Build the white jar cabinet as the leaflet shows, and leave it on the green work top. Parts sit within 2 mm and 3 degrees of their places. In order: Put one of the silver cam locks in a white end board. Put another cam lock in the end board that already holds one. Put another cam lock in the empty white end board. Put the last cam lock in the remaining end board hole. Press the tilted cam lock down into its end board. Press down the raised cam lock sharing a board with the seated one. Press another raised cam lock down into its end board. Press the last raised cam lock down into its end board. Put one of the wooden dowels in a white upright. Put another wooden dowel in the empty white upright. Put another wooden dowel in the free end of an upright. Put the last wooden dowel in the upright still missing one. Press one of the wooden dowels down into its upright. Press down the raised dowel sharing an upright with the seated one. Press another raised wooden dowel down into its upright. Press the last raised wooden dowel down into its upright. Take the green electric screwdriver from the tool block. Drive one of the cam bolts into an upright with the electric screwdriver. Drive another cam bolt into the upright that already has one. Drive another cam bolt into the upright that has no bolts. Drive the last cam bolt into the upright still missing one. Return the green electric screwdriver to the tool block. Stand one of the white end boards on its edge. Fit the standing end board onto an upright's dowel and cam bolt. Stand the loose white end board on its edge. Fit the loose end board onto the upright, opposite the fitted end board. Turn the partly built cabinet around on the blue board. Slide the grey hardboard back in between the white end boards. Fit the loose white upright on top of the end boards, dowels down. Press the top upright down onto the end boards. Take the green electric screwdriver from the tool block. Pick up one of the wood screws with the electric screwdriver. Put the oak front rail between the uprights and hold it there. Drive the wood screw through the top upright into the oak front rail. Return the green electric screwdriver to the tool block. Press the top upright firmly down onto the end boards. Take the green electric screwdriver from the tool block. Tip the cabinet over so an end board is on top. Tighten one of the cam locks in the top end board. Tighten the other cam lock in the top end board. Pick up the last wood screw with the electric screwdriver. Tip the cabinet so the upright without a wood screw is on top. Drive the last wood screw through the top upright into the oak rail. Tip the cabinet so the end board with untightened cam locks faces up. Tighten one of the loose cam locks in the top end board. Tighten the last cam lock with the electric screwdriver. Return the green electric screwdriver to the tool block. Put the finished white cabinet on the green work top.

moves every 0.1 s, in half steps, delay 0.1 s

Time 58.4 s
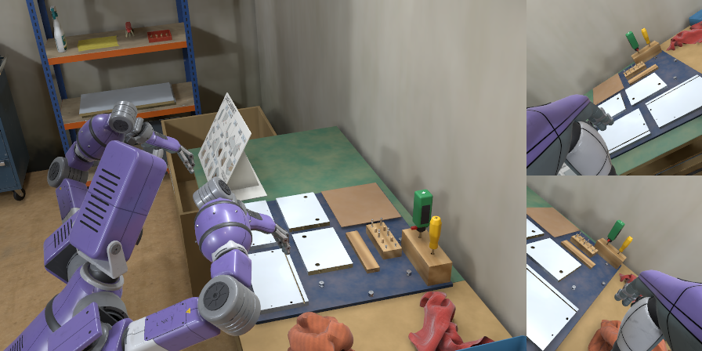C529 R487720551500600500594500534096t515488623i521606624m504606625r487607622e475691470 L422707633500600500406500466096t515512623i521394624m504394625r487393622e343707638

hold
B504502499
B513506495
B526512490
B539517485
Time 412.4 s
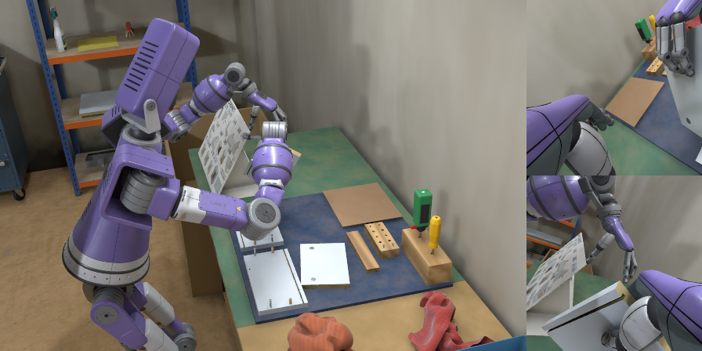C529 R492723688488595530518472594009t516535624i521559625m503558624r487557621e486717584 L491722733500600500403500523096t515513623i521396625m504394625r487393622e408716737

R445496529485478474500
R443498531483476473500
R446498531483476473500e506442544
R443496531483476473500e508420540
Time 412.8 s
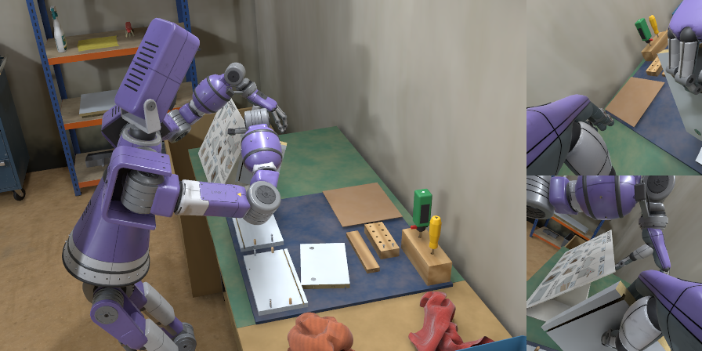C529 R482723694503598518498482598009t516535624i521559625m503558624r487557621e486710594 L491722733500600500403500523096t515513623i521396625m504394625r487393622e408716737

R445496529483476473500e504412542
R446504528485478474500t501546470i498469483m501485492e497418544
R454532524488482480500e495438535
R469558516493488486500e492464522
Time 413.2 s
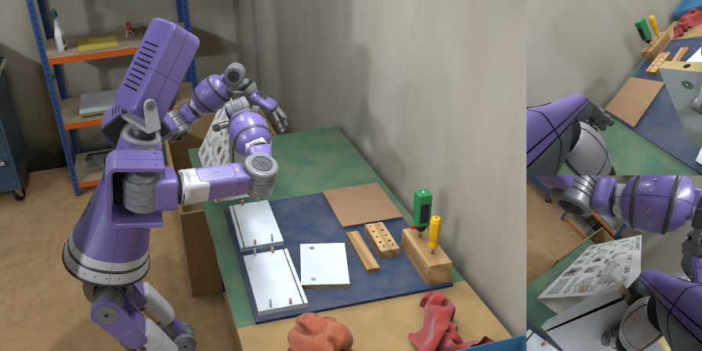C529 R470723700520598508478497598009t516535624i521559625m503558624r487557621e487693603 L491722733500600500403500523096t515513623i521396625m504394625r487393622e408716737

R485560509e497480510
R495544503500498497500e497496503
R498524499e500506500
hold
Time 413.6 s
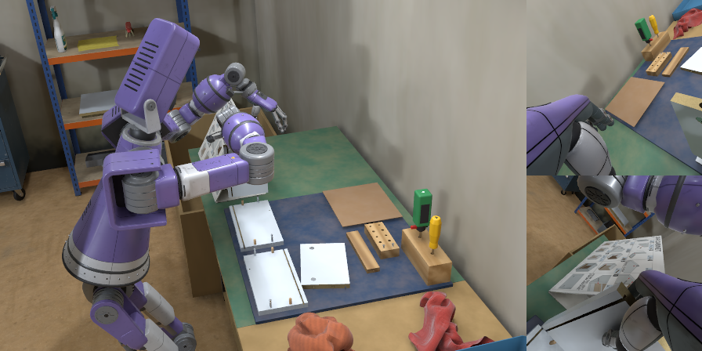C529 R467734702526596505473502596009t516535624i521559625m501558624r487557621e486689606 L491722733500600500403500523096t515512623i521396625m504394625r487393622e408716737

Rt501546471m503484491
hold
hold
R500498500
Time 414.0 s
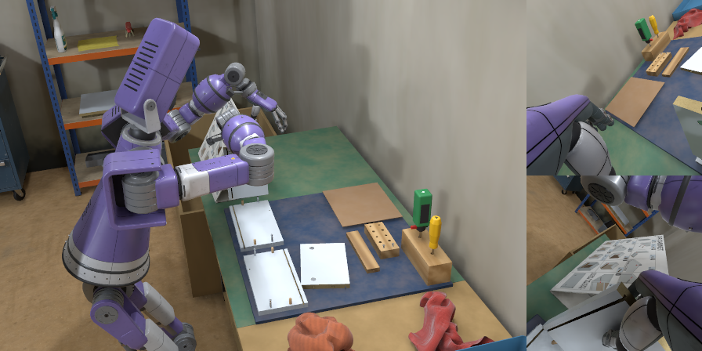C529 R466736702526596505473502596009t515535624i520559625m500557624r487556621e486689606 L491722733500600500403500523096t515513623i521396625m504394625r487393622e408716737

hold
hold
Rm505483491
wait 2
R499498502500496500500t500546471m501485492
R499498502497494500500
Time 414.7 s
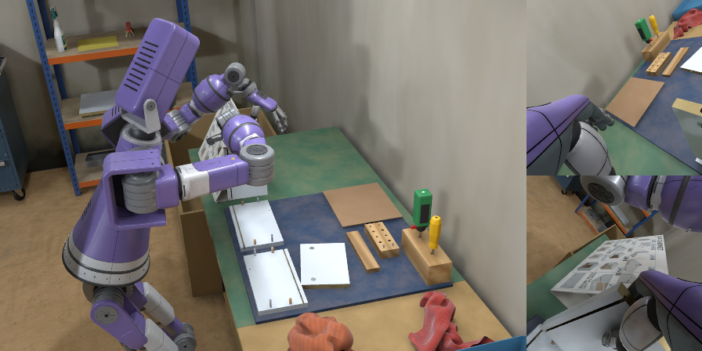C529 R466736702526596505473502596009t516535624i521559625m504558624r487557622e486689606 L491722733500600500403500523096t515513623i521396625m504394625r487393622e408716737

hold
R500498500500498500500m503484491
hold
hold
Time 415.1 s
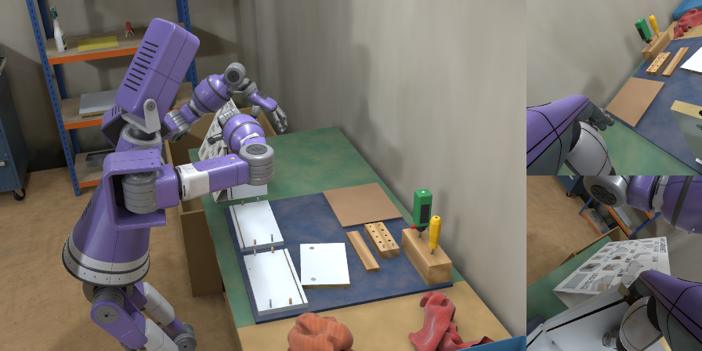C529 R466736702526596505470503595009t515535624i521559625m504558624r487557622e486689607 L491722733500600500403500523096t515513623i521396625m504394625r487393622e408716737

Rm497487494
Rt502548471i498473485m495489495
hold
Rt504548471m498486493r502491496
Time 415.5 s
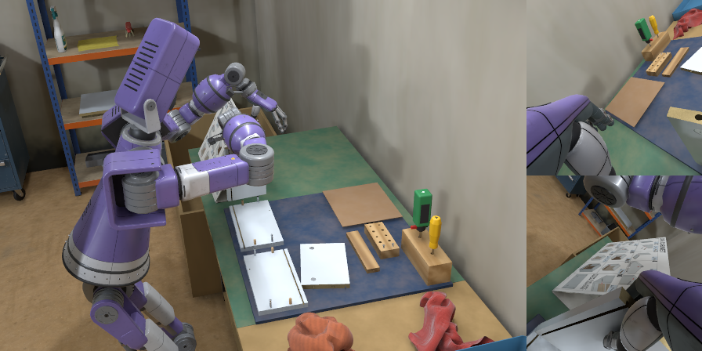C529 R466736702526597505470503595009t513533624i521557625m508558624r487559622e486689607 L491722733500600500403500523096t515513623i521396625m504394625r487393622e408716737

Rm500485492
hold
hold
hold
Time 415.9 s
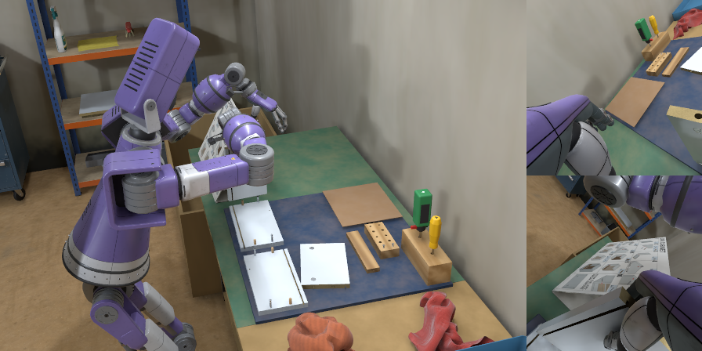C529 R466736702526597505470503595009t512533624i520557625m504558624r488559622e486689607 L491722733500600500403500523096t515513623i521396625m504394625r487393622e408716737

Rt506548471r500493497
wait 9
Rt507548471m502485492r501492497
hold
R500500500501502498500
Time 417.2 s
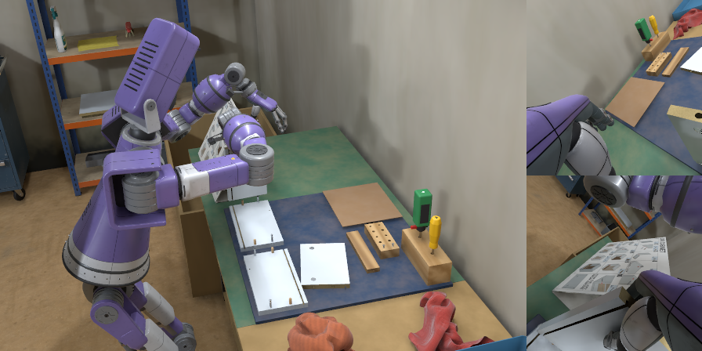C529 R466736702526597505470503595009t513533624i520557625m504558624r487559622e486689607 L491722733500600500403500523096t515513623i521396625m504394625r487393622e408716737

R497500500503510497500m498486493
R497500500503516497500
R494498501503516497500
R497498500503514497500
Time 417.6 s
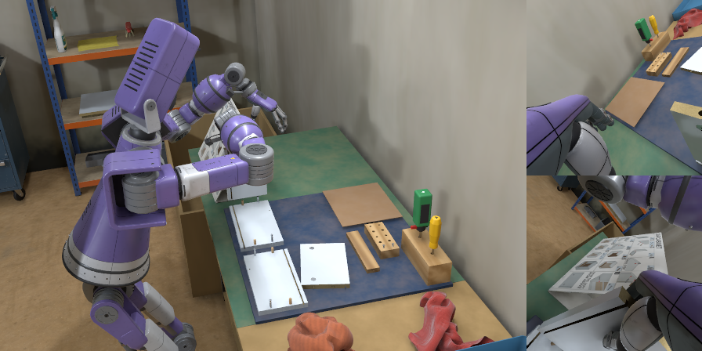C529 R466736702527596505478502597009t514533624i521557625m504558624r487558622e486689607 L491722733500600500403500523096t515513623i521396625m504394625r487393622e408716737

R499498502503508497500t507548470m501485492
hold
hold
hold
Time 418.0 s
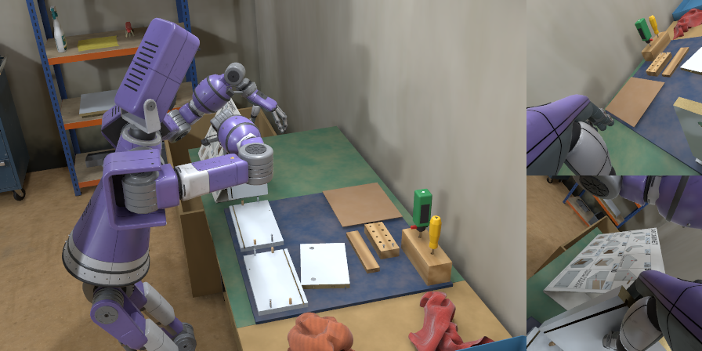C529 R466736703529596505482501598009t514533624i520557625m504558624r487558621e485689608 L491722733500600500403500523096t515513623i521396625m504394625r487393622e408716737

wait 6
R498498499497496500500
R501498498496494499500
R500496500498494499500
hold
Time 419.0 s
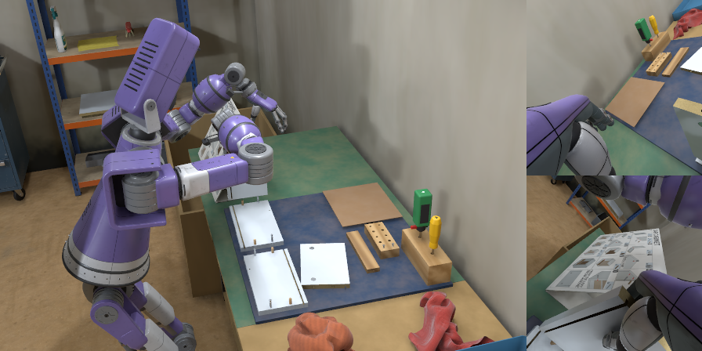C529 R466736702529596504481502598009t514533624i520557625m504558624r487558621e485689608 L491722733500600500403500523096t515513623i521396625m504394625r487393622e408716737

hold
hold
hold
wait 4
R500504500t508548470
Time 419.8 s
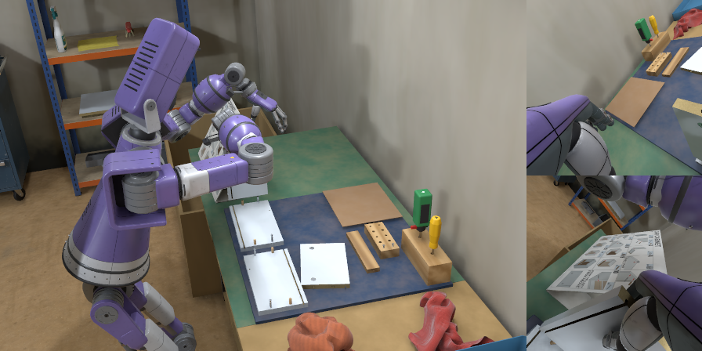C529 R466736702529596504479502598009t514533624i520557625m504558624r487558621e485689608 L491722733500600500403500523096t515513623i521396625m504394625r487393622e408716737

R501508498497500500500
R501510498
R500508500
R500512500
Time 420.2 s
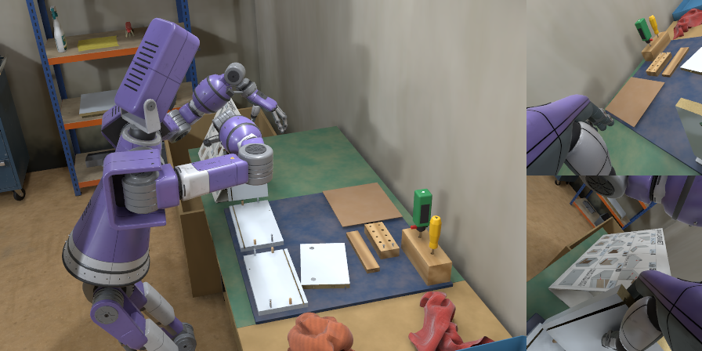C529 R466737702529596503479503598009t516533624i520558625m504557624r488556621e485690608 L491722733500600500403500523096t515513623i521396625m504394625r487393622e408716737

R500516500
R503522500
R506526499
R508524499t505548471i499471484r501497499
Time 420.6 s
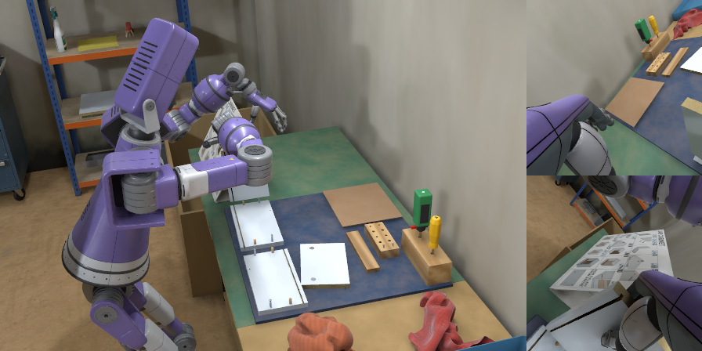C529 R466739702529596503479503598009t517534624i520558625m504557623r488555620e485690608 L490721733500600500403500523096t515512623i521396625m504394625r487393622e408716736

hold
hold
hold
hold
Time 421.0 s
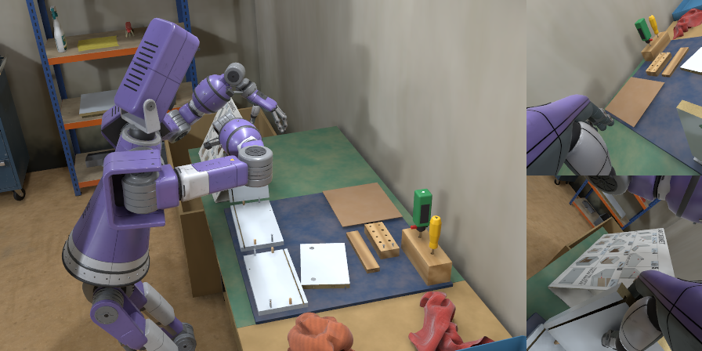C529 R466740703529596504479503598009t516534624i520558625m504557623r488556621e485691608 L490722733500600500403500523096t515512623i521396625m504394625r487393622e408716736

hold
hold
hold
hold
hold
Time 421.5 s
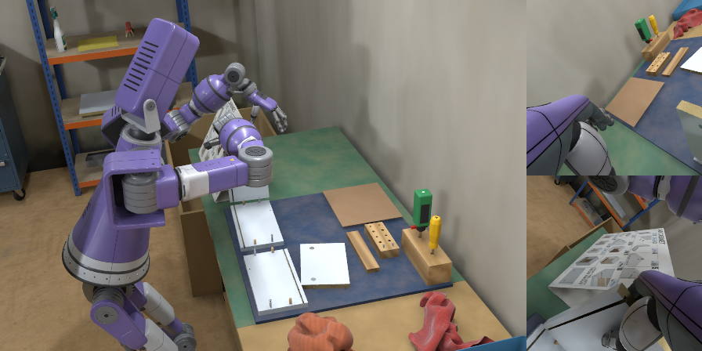C529 R466740703529596504479503598009t516534624i520558625m504557623r488556621e485691608 L490722733500600500403500523096t515512623i521396625m504394625r487393622e408716737

hold
hold
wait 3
R498508499
R500502500
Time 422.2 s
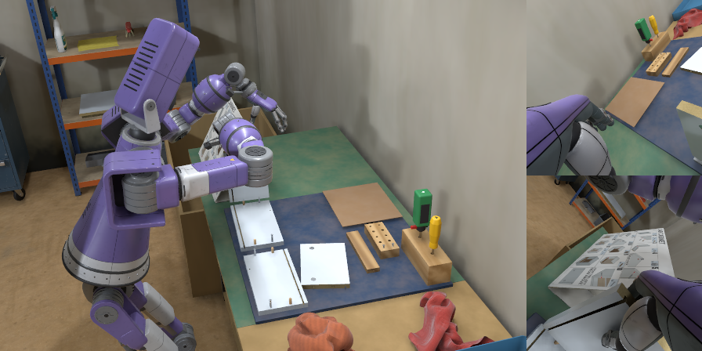C529 R466740703529596504479503598009t516534624i520558625m504557624r488556621e485691608 L490722733500600500403500523096t515512623i521396625m504394625r487393622e408716737

R500496500
R500492500500500500500e500488500
R500490500
Rt504547471i499470484m501486493
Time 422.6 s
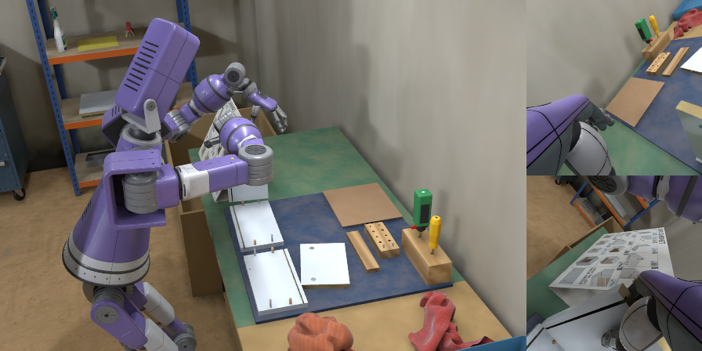C529 R467739703529596503479503598009t516534624i520558625m504557624r488556621e485690608 L491721733500600500403500523096t515512623i521396625m504394625r487393622e408716737

hold
hold
hold
hold
hold
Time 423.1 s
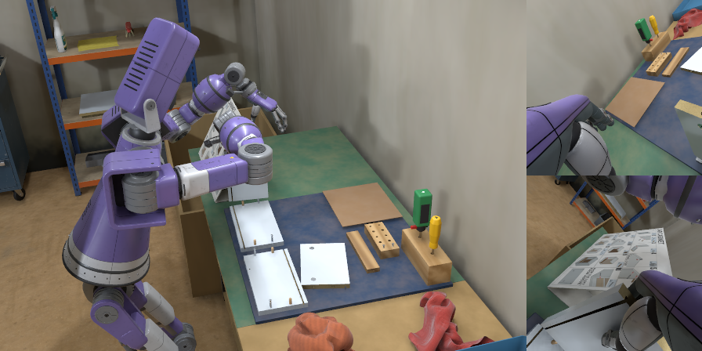C529 R467738703529596503479503598009t516534624i520558625m503557624r488556621e485689608 L491721733500600500403500523096t515512623i521396625m504394625r487393622e408716736

hold
hold
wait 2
R498500499500494500500
R498500496500490500500
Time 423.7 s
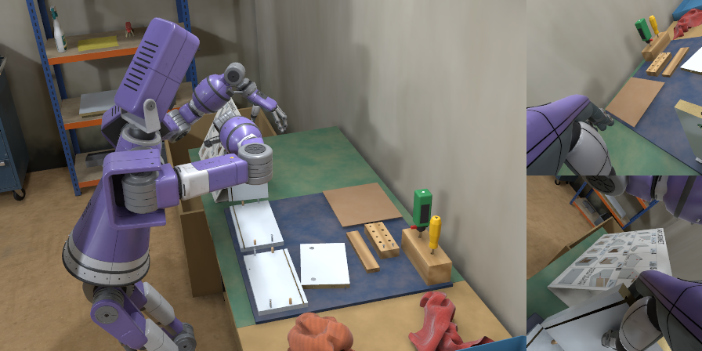C529 R467738703529596503479503598009t516534624i520558625m503557624r488556621e485689608 L491721733500600500403500523096t515512623i521396625m504394625r487393622e408716736

R499498494500488497500
R499498494500490497500
R500498497500494500500
hold
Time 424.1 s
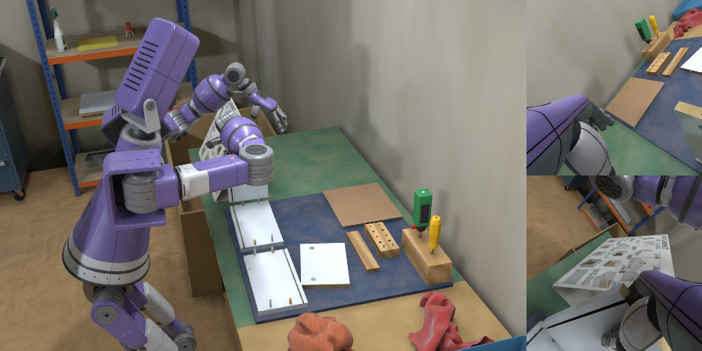C529 R466738702529595505472504596009t516534624i520558625m503557624r488556621e486690607 L491722733500600500403500523096t515512623i521396625m504394625r487393622e408716736

hold
hold
hold
hold
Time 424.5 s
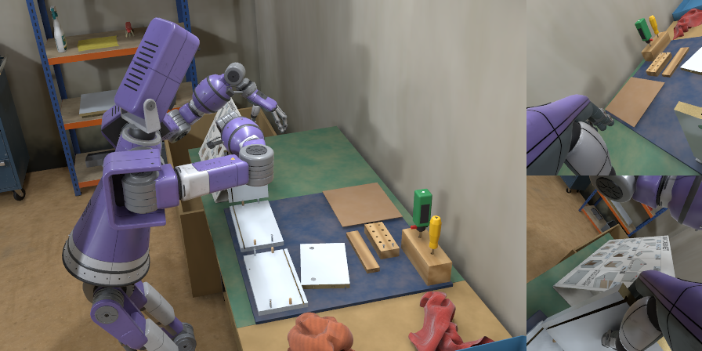C529 R466738702529596505471503596009t516534624i520558625m503557624r488556621e486690607 L491722733500600500403500523096t515512623i521396625m504394625r487393622e408716736

Rt503547471i499470483m502485492r500496499
hold
hold
Rm500486493r500495498
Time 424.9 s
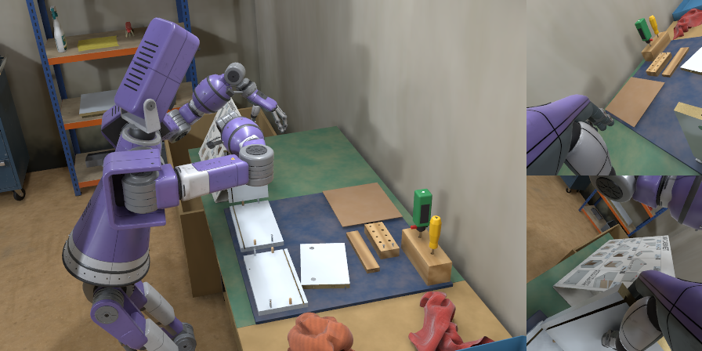C529 R466738702529596505471503596009t516534624i520558625m505557624r488556621e486690607 L491722733500600500403500523096t515512623i521396625m504394625r487393622e408716736

hold
R500502500500498500500
R500504500
R501506498
R500508500
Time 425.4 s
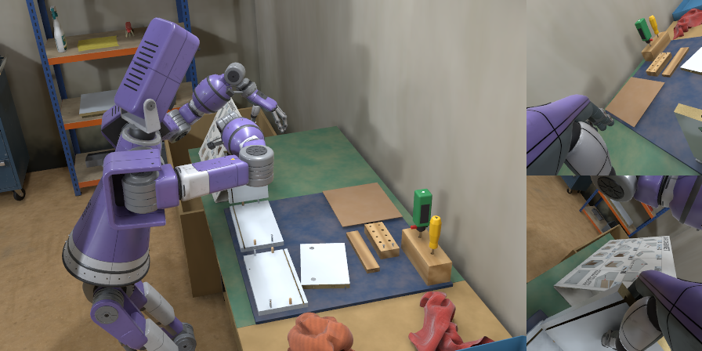C529 R467739702529596506470503595009t516534624i521558625m507557624r487556621e486690607 L491722733500600500403500523096t515512623i521396625m504394625r487393622e408716736

R498510499
R498510499
R498510499
hold
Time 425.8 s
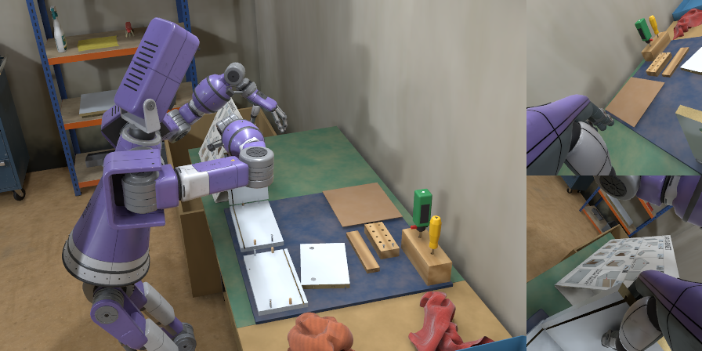C529 R467741702529596506470503595009t516534624i521558625m507557624r487556621e486691606 L491721733500600500403500523096t515512623i521396625m504394625r487393622e408716736

R500506500
hold
hold
hold
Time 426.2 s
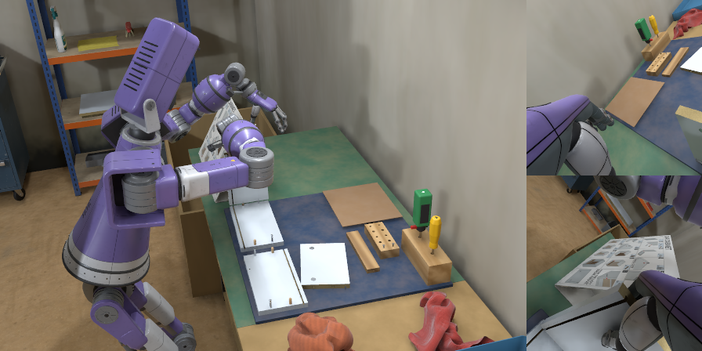C529 R467741702529596506470503595009t516534624i521558625m507557624r487556621e486691606 L491722733500600500403500523096t515512623i521396625m504394625r487393622e408716736

hold
hold
hold
hold
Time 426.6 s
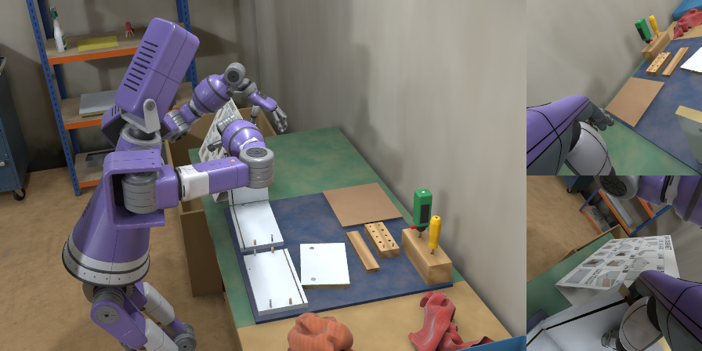C529 R467741702529596506470503595009t516534624i521558625m507557624r487556621e486691606 L491722733500600500403500523096t515512623i521396625m504394625r487393622e408716736

hold
R500514500
R500522500
R498526499
R500530497
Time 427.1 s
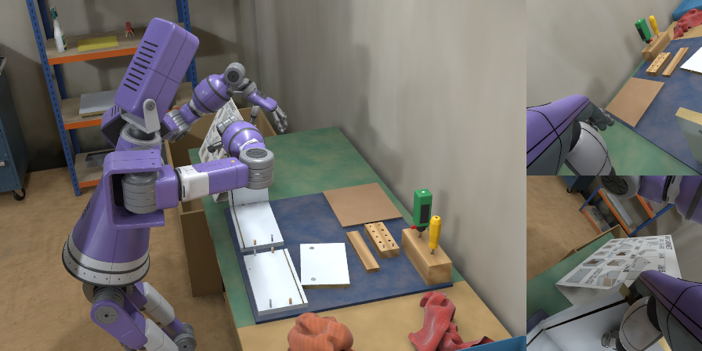C529 R467742702529596506470503595009t516534624i521558625m507557624r487556621e486692606 L491721733500600500403500523096t515512623i521396625m504394625r487393622e408716736

R500536497
R501540498t507548469i499472486m498487494r501493497e497530500
R501542498e494538501
R501544498e494540501
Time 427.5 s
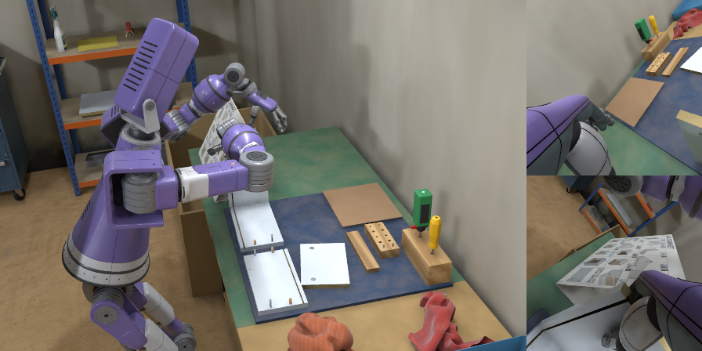C529 R466744702529595507470502595009t516534624i520558625m505557624r487556621e485694606 L490722733500600500403500523096t515512623i521396625m504394625r487393622e408716736

R501542498
hold
hold
hold
hold
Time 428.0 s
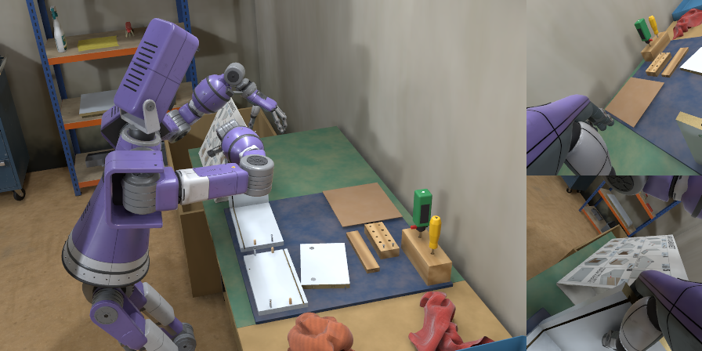C529 R466745702529595507470502595009t515534624i520558625m504557624r487555621e485697606 L490721733500600500403500523096t515512623i521396625m504394625r487393622e408716736

hold
hold
hold
hold
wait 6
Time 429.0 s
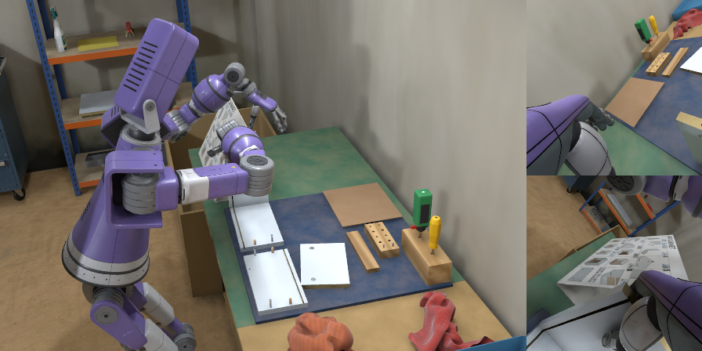C529 R466745702529595507470502595009t515534624i520558625m504557624r487555621e485697606 L490721733500600500403500523096t515512623i521396625m504394625r487393622e408716737

hold
hold
hold
hold
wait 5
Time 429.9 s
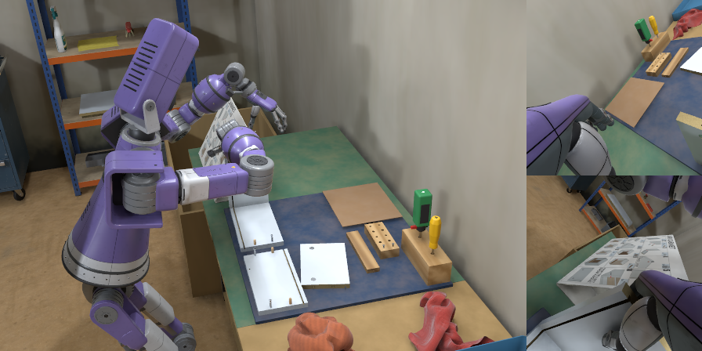C529 R466745702529595507470502595009t515534624i520558625m504557624r487555621e485697606 L490721733500600500403500523096t515512623i521396625m504394625r487393622e408716737

hold
hold
hold
hold
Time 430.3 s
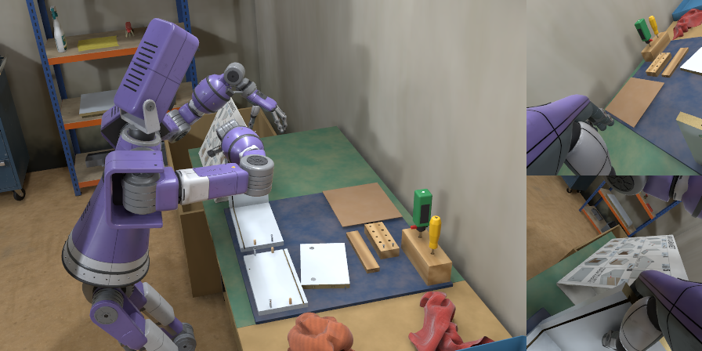C529 R466745702529595507470502595009t515534624i520558625m504557624r487555621e485697606 L490721733500600500403500523096t515512623i521396625m504394625r487393622e408716737

hold
hold
hold
hold
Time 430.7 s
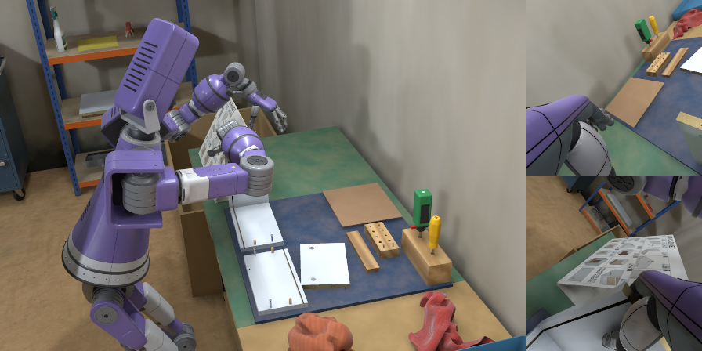C529 R466745702529595507470502595009t515534624i520558625m504557624r487555621e485697606 L490721733500600500403500523096t515512623i521396625m504394625r487393622e408716737

hold
hold
hold
hold
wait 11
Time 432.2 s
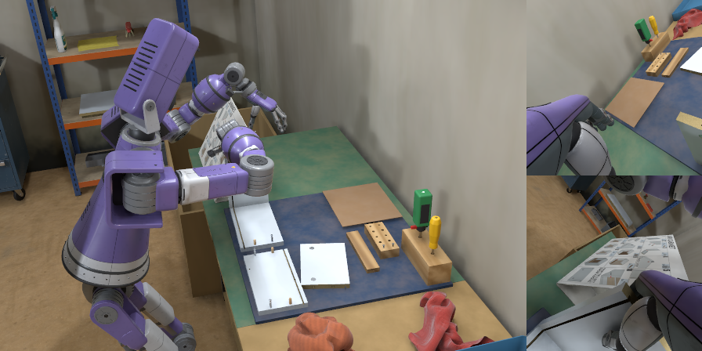C529 R466745702529595507470502595009t515534624i520558625m504557624r487555621e485697606 L490721733500600500403500523096t515512623i521396625m504394625r487393622e408716737

hold
hold
hold
hold
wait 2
